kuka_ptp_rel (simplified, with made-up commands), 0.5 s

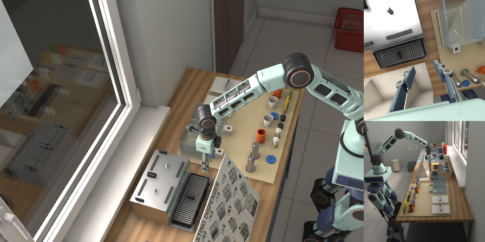R joints -15 45 9 80 -9 55 26, 577 209 166, 1 -1 -100, 1 -100 1, 60. Torso joints 416. Base. Camera 203 1151 1583, 30 -59 -75, -93 -36 -8

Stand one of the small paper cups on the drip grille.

PTP_REL {A1 10.67, A2 -9.43, A3 -0.50, A4 18.56, A5 0.90, A6 -9.30, A7 -9.64}
